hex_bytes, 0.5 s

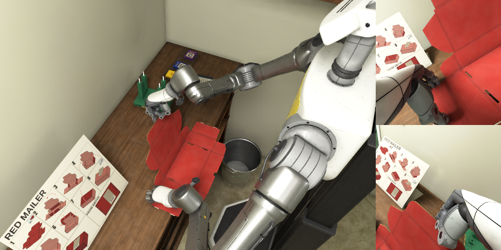R -104 963 780, -3 98 -18, -99 0 16, 0, tips 22 48 87, 19 52 134, 6 47 81, -11 43 71. L -64 1176 536, 3 99 11, 91 2 -41, 74, tips 11 -5 133, 25 -94 136, 6 -96 134, -11 -97 131. Base. Camera 2014, 2 79 62, 100 -2 0

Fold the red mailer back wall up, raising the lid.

9692D27EB7317C27D8FFF8008008008008008008008008008008008008008008008008008004CC7FF8227FC800800800800800800800800800800800800
